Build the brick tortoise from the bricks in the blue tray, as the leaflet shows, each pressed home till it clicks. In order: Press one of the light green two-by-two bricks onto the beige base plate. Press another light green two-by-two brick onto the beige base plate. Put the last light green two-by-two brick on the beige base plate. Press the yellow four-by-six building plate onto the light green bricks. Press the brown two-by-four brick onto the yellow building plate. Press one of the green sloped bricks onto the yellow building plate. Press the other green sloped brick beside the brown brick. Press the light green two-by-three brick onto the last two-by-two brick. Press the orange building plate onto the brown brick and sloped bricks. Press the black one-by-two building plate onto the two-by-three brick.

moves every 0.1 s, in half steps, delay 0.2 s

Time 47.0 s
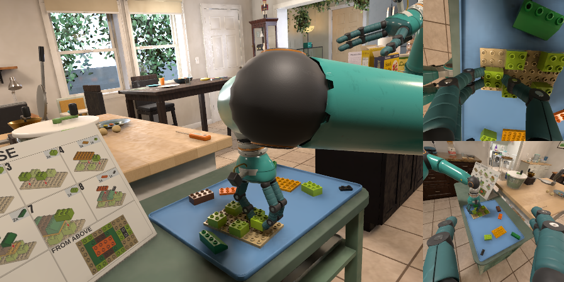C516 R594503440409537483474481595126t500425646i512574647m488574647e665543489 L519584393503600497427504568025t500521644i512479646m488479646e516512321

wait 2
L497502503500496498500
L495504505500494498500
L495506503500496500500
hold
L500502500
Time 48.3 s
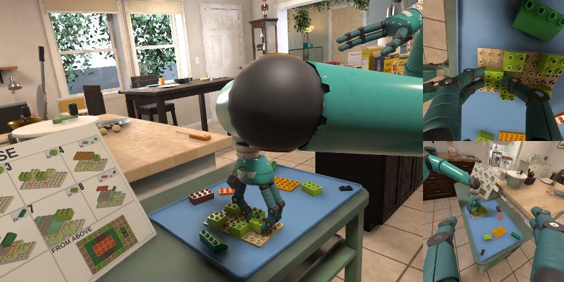C516 R594503440409537483474481595126t500425646i512574647m488574647e665543489 L518586393504600497425505566025t500521644i512479646m488479646e515513322

L500516498
L500520498
L500520500
L500520498
L500522498
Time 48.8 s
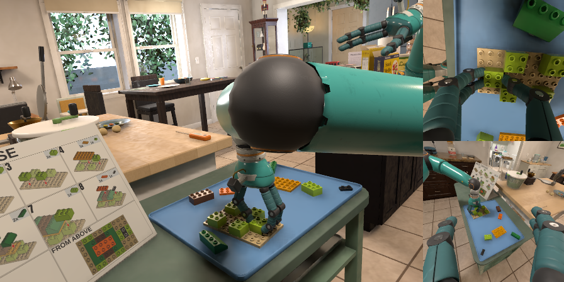C516 R595503440409537483474481595126t500425646i512574647m488574647e665543489 L518587394503600498425504566025t500521644i512479646m488478645e515513322

hold
hold
L502524498
L502528498
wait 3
L502520498t500485495i500513497m500512497
L502512498t500501500i500501500m500501500
L500508498t500501500i500499500m500499500
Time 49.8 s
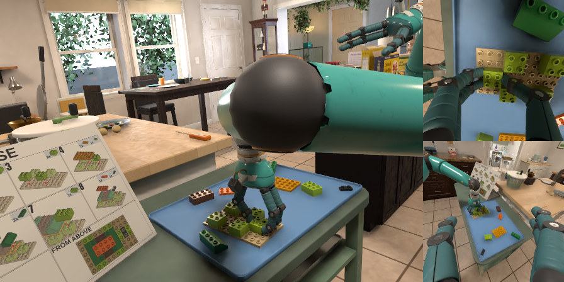C516 R595503440409537483474481595126t500425646i512574647m488574647e665543489 L518588394502600498425503566025t500520644i512478646m488478646e515513322

L500504498t500502500i500497500m500497500
L500502498t500503500i500497500m500497500
L502498498t500506501i500494500m500494500
L500482500t500509501m500495500
L501464504502502500500t500509502m500497501
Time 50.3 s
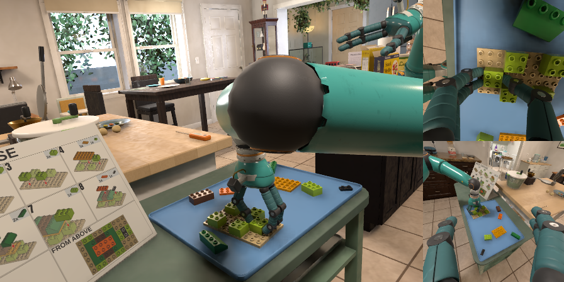C516 R594503440409537483474481595126t500425646i512574647m488574647e665543489 L518587393504600497425504566033t500524644i512474646m488474646e515513322

L511454523506514508500t500504501i500498500
L523454544512528517500m500499501
L528468558519538525500
L531484562522546530500
L531494560523550532500
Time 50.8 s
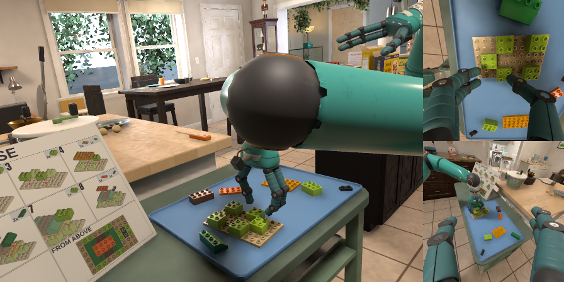C516 R594503440409537483474481595126t500425646i512574647m488574647e665543489 L522577402492599507438490578044t500531645i512470646m488470647e515513324

L530496558522552532500
L528498558514554528500e488522534
L527500560505558522500e488526551
L527500563496560518500
L527500563491560514500
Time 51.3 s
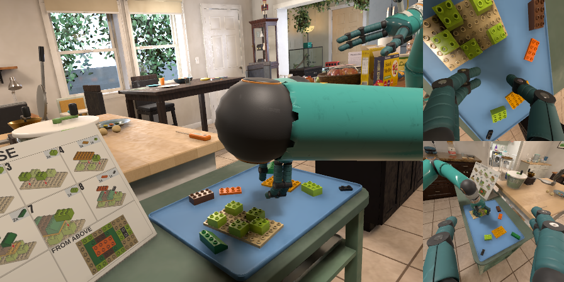C516 R594503440409537483474481595126t500425646i512574647m488574647e664543489 L529576419476592530489467594044t500531645i512470646m488470647e511520334

L526500565482560508500
L526502565475558502500
L526502567468554495500
L525502569463550490500
L529506572463546490500
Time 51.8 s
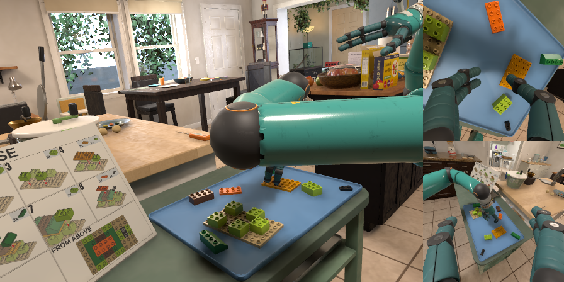C516 R594503440409537483474481595126t500425646i512574647m488574647e664543489 L536576436487597522542486590044t500531645i512470646m488470647e510529358

L529512572468540489500
L521522552477526493500
L510528527488514497500
L502522509
L500512502
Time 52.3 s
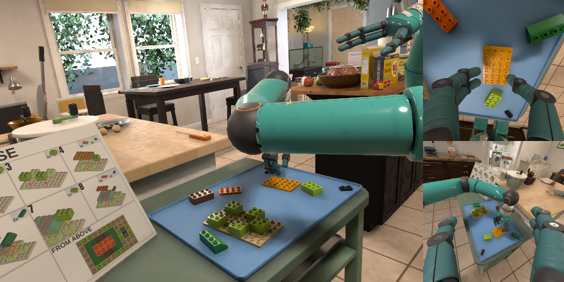C516 R594503441409537483474481595126t500425646i512574647m488574647e664543489 L542580451498600498567503574044t500531645i512470646m488470647e517534383

hold
L500502500
hold
hold
L500514500
L502528502
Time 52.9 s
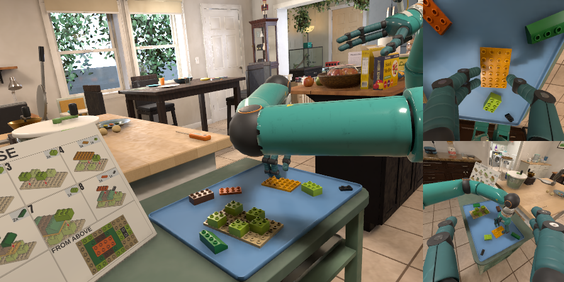C516 R594503440409537483474481595126t500425646i512574647m488574647e664543489 L542581451498600498567502574044t500531645i512470646m488470647e517535383

L502530502500502500500
L500524500
L500518500
L500510500
L500506500
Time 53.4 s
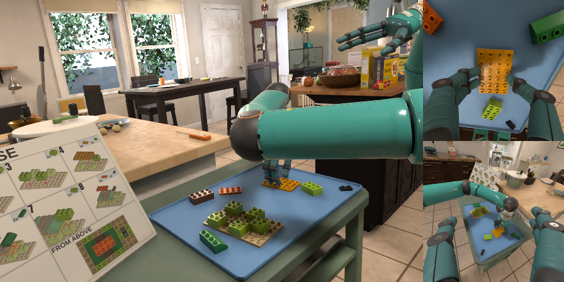C516 R594503440409537483474481595126t500425646i512574647m488574647e664543489 L542587452498600498568502573044t500531645i512470646m488470647e517538383

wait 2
L500504500t500497501
Lt500496500
L500502500t500495500
Lt500495500
Lt500495500
Lt500494500
hold
Lt500493499
Lt500497499
Lt500492498i500504500m500506499
Lt500493498
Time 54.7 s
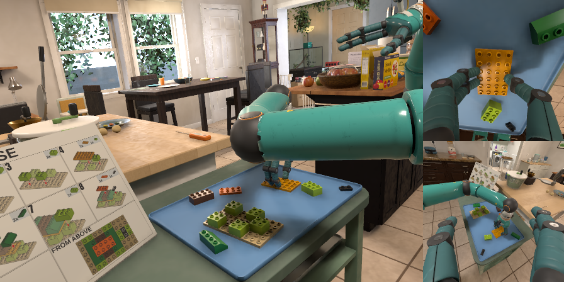C516 R594503440409537483474481595126t500425646i512574647m488574647e664543489 L543588452498600499568502573041t500527646i512469646m488468647e517538383

Li500504499
Lt500493498i500505499m500506499
hold
Lt500491498i500506499m500506499
hold
L500498500t500490497i500507499m500508499
L498488498t500489496i500508498
L497472497504500501500
L494460492510500502500t500487496i500510498m500510498
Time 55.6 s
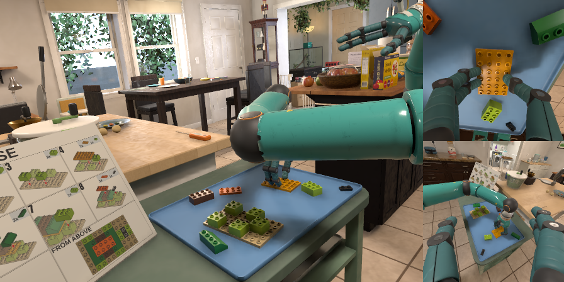C516 R594503440409537483474481595126t500425646i512574647m488574647e664543489 L543587452498600498568502573037t500525646i512470646m488471647e517537383

L485456476519500508500
L472460459528500513500t500486495i500511497m500511497
L458470441537500519500
L450478429538500523500t500484495i500513497m500513497
L446484422528500523500e484458365
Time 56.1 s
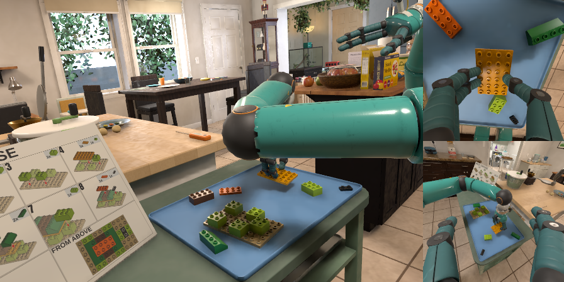C516 R594503440409537482474481595126t500425646i512574647m488574647e664543489 L538577446491598516568495573037t500525645i512470647m488470647e511531365

L443490419512500517500t500482494i500514497m500514497e498448381
L438496420494498507500e506456401
L436498422482498498500t500481493i500515496m500516496e511458423
L435502426469498485500
L438500430463498475500t500479492i500517495m500517495
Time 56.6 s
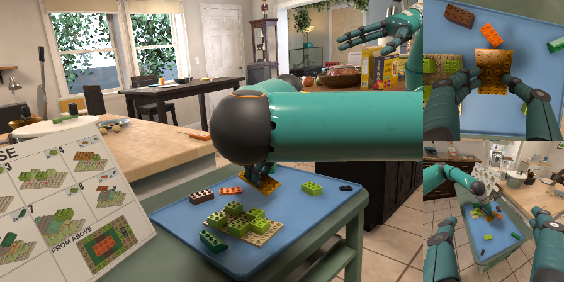C516 R594503440409537482474481595126t500425646i512574647m488574647e665543489 L522574424477593528569495573037t500524645i512470647m488470647e511520336

L447504437465500474500
L453508444472500477500t500478491i500518495m500518495
L468514462483500486500
L480518479493500494500t500476490i500519494m500520494
L492518490497500497500
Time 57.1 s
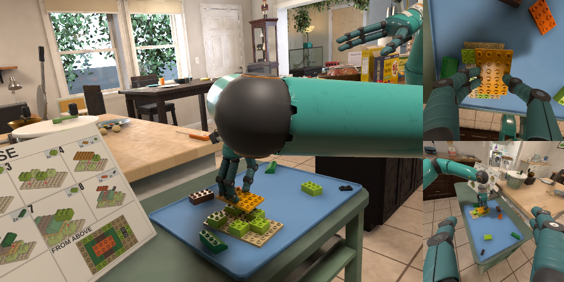C516 R594503440409537483474481595126t500425646i512574647m488574647e665543489 L508576406497600501568502573037t500524645i512470647m488470647e512517331

L497514497t500474489i500521494m500521494
L500508500
L500504500502500502500t500473488i500522493m500522493
L500502500
L500502500t500471487i500523493m500524492
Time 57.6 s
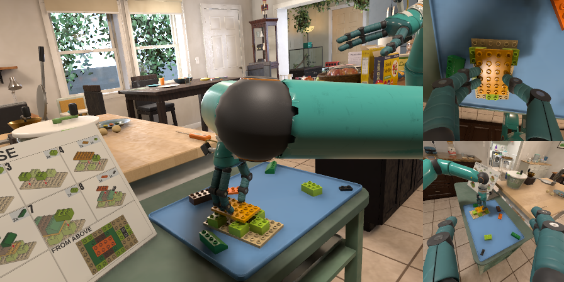C516 R594503440409537483474481595126t500425646i512574647m488574647e665543489 L507579404499600498568502573037t500524645i512470647m488470647e512518331

hold
Lt500470486i500525492m500525492
hold
Lt500469485m500526491
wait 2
L500502500497500497500
L500504502495500497500
L500506502
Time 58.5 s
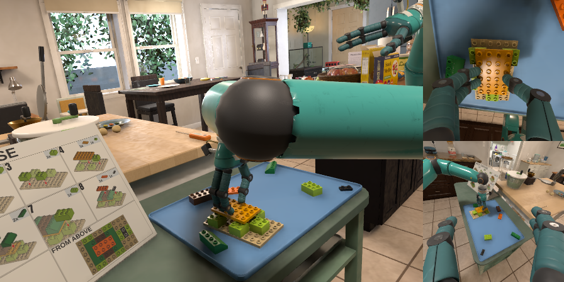C516 R594503440409537483474481595126t500425646i512574647m488574647e665543489 L507579404498600499568502573037t500524645i512470647m488470647e512518331

L500508500
L500512498
L500516498
L500524498
L500530498
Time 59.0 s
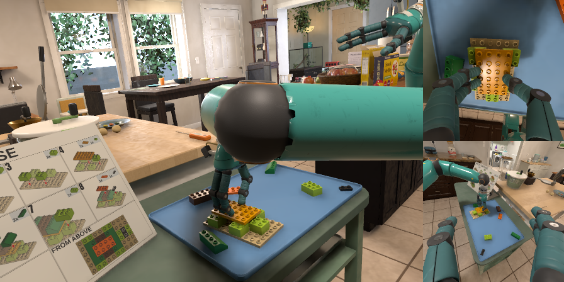C516 R594503440409537483474481595126t500425646i512574647m488574647e665543489 L507581405499600497568503573037t500524645i512470647m488470647e511519332

L500530498
hold
hold
hold
hold
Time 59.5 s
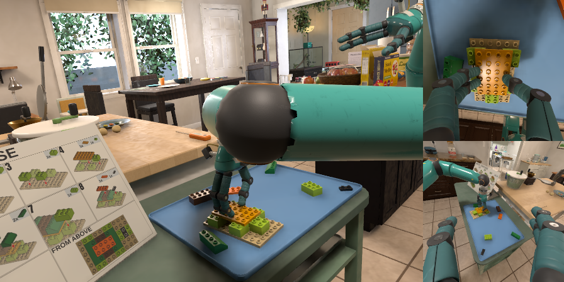C516 R595503440409537483474481595126t500425646i512574647m488574647e665543489 L507581405498600497568503573037t500524645i512470647m488470646e511519332

L498520498t500473488i500524493m500524493
L498512498t500486495i500514497m500514497
L500508498t500502499i500503499m500503499
L500504498t500508501i500499500m500499500
L500502500t500509501
L500496500t500509501
L500484500502500500500t500507500m500498500
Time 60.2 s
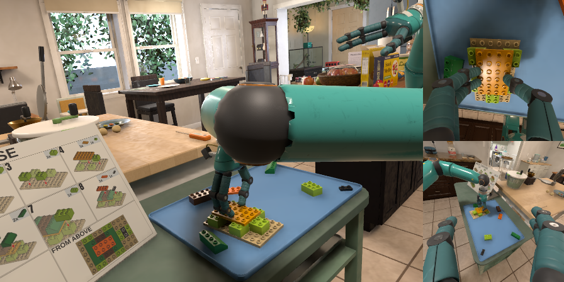C516 R594503440409537483474481595126t500425646i512574647m488574647e664543489 L507581405499600496568503573039t500527645i512471646m488471646e511519332

L499470504507502506500t500501500m500499500
L492464519516506520500t500498500
L479466536527510533500
L469476555529516533500
L462486567522520528500
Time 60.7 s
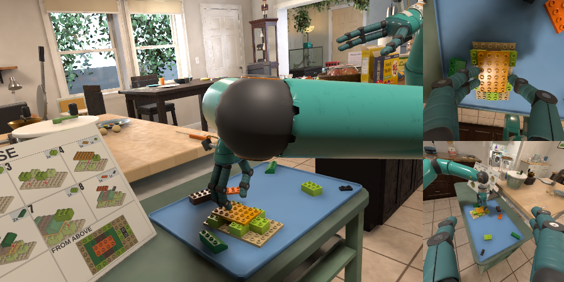C516 R594503440409537483474481595126t500425646i512574647m488574647e665543489 L505575408489599505570504571047t500533646i512469647m488469646e513516329

L456496578511522517500
L451500581499522506500e482538572
L454506576493520505500e488532579
L458512566496514507500
L469524544498508508500
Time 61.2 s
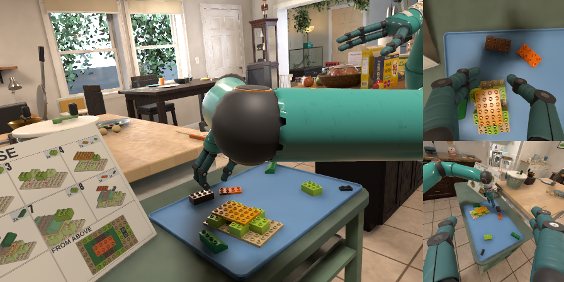C516 R594503440409537483474481595126t500425646i512574647m488574647e664543489 L493572427476595520581509557046t500532646i512469647m488469646e509523343

L483530523
L492518508
L498506502
hold
hold
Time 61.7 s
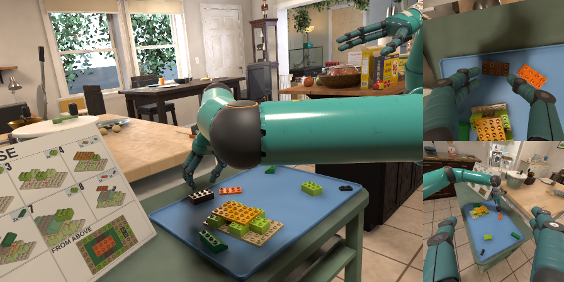C516 R594503440409537483474481595126t500425646i512574647m488574647e665543489 L487577436473594520584513553046t500532646i512469647m488469646e509527350

hold
L491512510487500487500t500504500i500496500m500496500
L484520517477502474500t500513500i500487500m500487500
L491516514482502480500t500513500i500486500m500487500
L497508505492500492500t500510500
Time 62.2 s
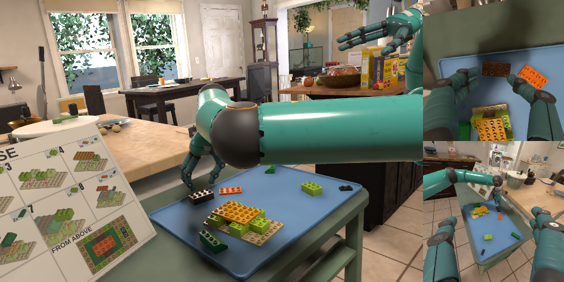C516 R594503440409537483474481595126t500425646i512574647m488574647e665543489 L486579437483598512585509551053t500536646i512466647m488465647e510529357

L497518505489500487500i500495500m500495500
L492532508480502479500
L494538507483502484500
L500534502
L500520498
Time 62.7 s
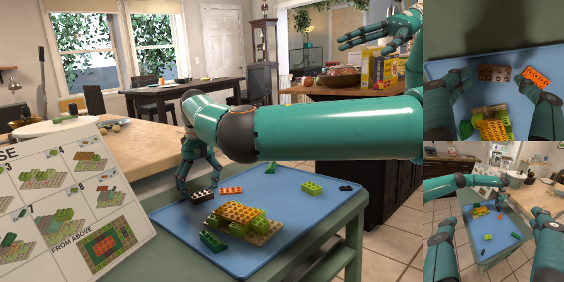C516 R594503441409537483474481595126t500425646i512574647m488574647e665543489 L485586439497600499587503550073t500546646i512455647m488455647e512533370

L500508498
hold
hold
hold
hold
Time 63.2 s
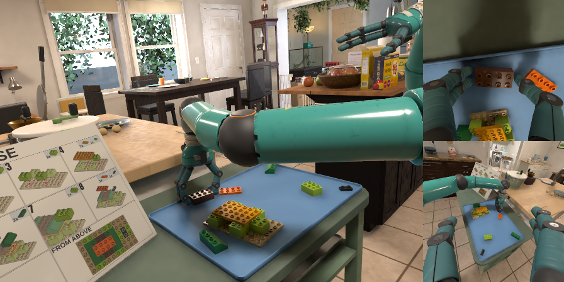C516 R594503440409537483474481595126t500425646i512574647m488574647e665543489 L485588439497600498587503550073t500546646i512455647m488455647e512534370

L500498502t500492500i500508500m500508500
Lt500488500i500512500m500512500
Lt500488500i500512500m500512500
L500498500t500498500i500502500m500502500
L502486500t500486497i500510498m500509498
L502472498504500501500t500473493i500519496m500519496
L506454491512496509500t500466489i500525494m500525494
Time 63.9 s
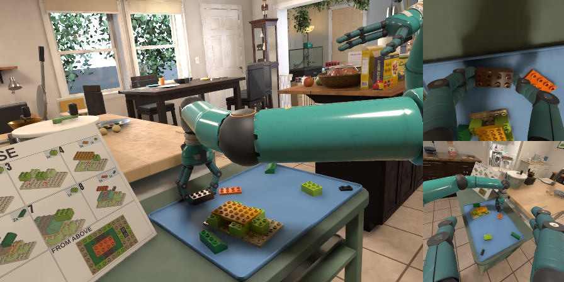C516 R594503440409537483474481595126t500425646i512574647m488574647e665543489 L485588439497600498587503550060t500540646i512462647m488462647e512533370

L511444480520492519500
L521450464527490525500t500466489i500527494m500527494
L531464452529488525500i500528493
L543476438525486518500
L552484424519482508500
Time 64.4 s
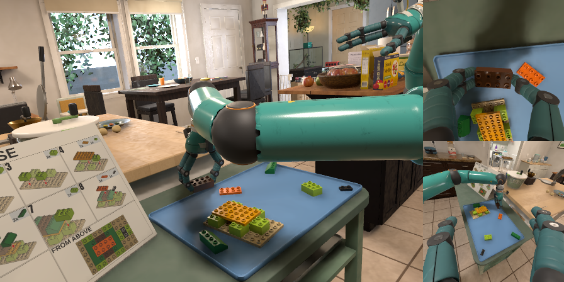C516 R594503440409537482474481595126t500425646i512574647m488574647e665543489 L488576434481597514583508556057t500537645i512463647m488463646e509526348

L553490420502480492500
L548496423483480476500
L542502434473482467500
L536506441471486467500
L527512455475492474500
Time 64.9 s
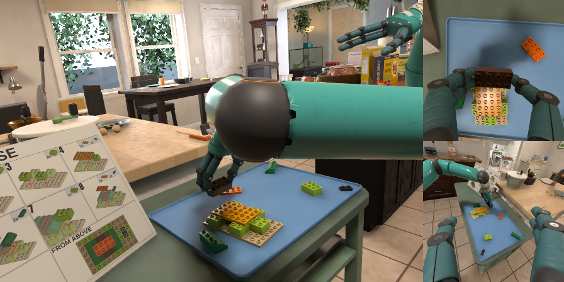C516 R594503440409537482474481595126t500425646i512574647m488574647e665543489 L501573414481597513572504570057t500537645i512463647m488463646e512517331

L517520471485496484500
L509520486492498492500
L503514495
L500510500
L500506500
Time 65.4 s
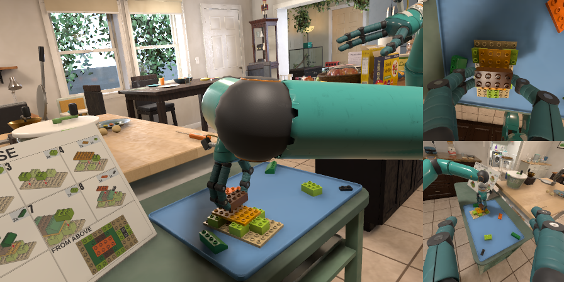C516 R594503440409537483474481595126t500425646i512574647m488574647e665543489 L507577404497600497568504573057t500537645i512463647m488463646e512518331

L500504500
hold
hold
hold
hold
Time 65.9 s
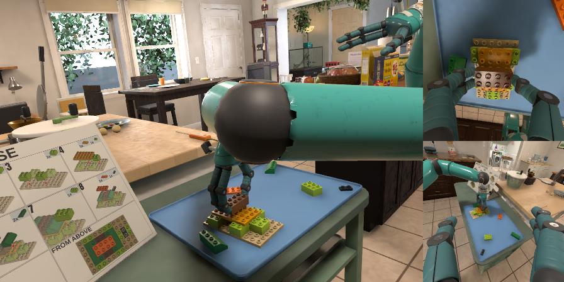C516 R594503440409537483474481595126t500425646i512574647m488574647e665543489 L506578404497600497568504573057t500537645i512463647m488463646e512519331

L502504502
L502506502
L500506500500498502500
L500504500
L500506500500500500500
L500510500
L500512500
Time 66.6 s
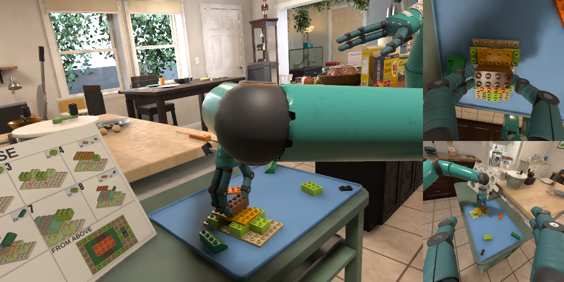C516 R594503440409537483474481595126t500425646i512574647m488574647e665543489 L507579405497600497567505574057t500537645i512463647m488463646e511519332

L500516500
L500524500
L500530498
L500530498
hold
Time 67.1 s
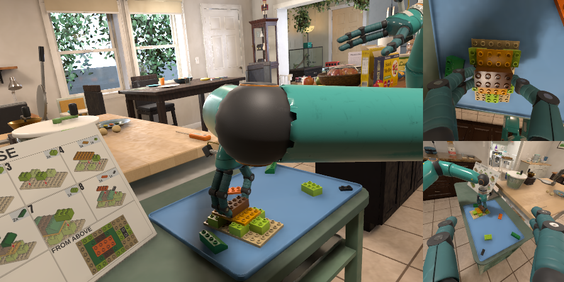C516 R595503440409537483474481595126t500425646i512574647m488574647e665543489 L507581405496600497568504574057t500536645i512462646m488462646e511520332

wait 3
L498518498t500483496i500514498m500514498
L498512498t500501500i500501500m500501500
L500508500t500501500i500499500m500499500
L500504500t500502500i500497500m500497500
L500498500t500503500i500496500m500496500
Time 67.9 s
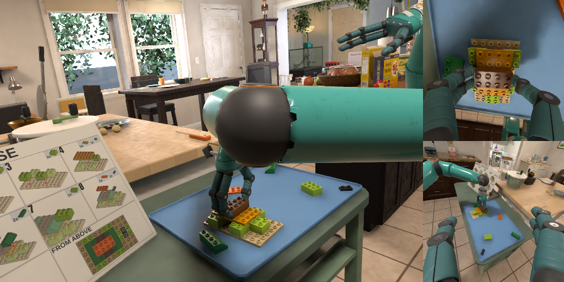C516 R594503440409537483474481595126t500425646i512574647m488574647e665543489 L507581405497600497568505574059t500538645i512461646m488461646e511520332

L500492500t500507500i500493500m500493500
L500478500t500507500i500495500m500495500
L503464505502500500500i500497500m500497500
L515458526511498507500e501486504
L529460552519494515500t500500501e498492516
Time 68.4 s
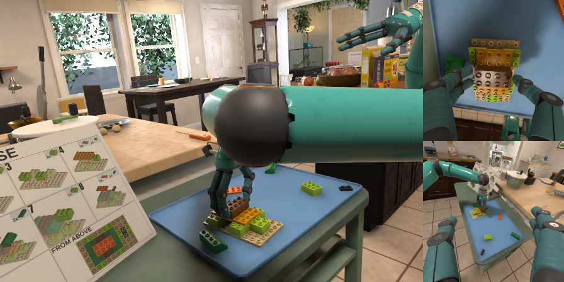C516 R594503440409537483474481595126t500425646i512574647m488574647e664543489 L507578405497600497568504574073t500545645i512455646m488455646e512519332

L545472574530490521500t500500501e496500526
L552488586538488523500
L553494592541486518500
L555498592537484510500
L552498594527484500500
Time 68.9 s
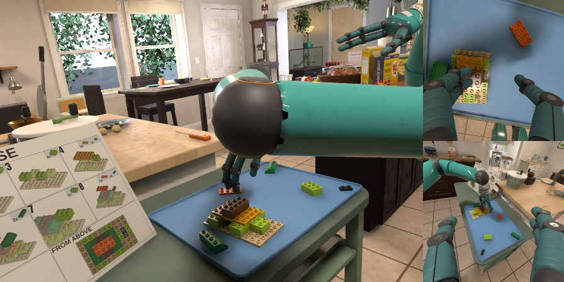C516 R594503440409537483474481595126t500425646i512574647m488574647e664543489 L516571423480596521561496579074t500546646i512455646m488455646e510520339

L550500596517482489500
L550502596510482484500
L550502596504484481500
L548504595502486480500
L546506595500488482500
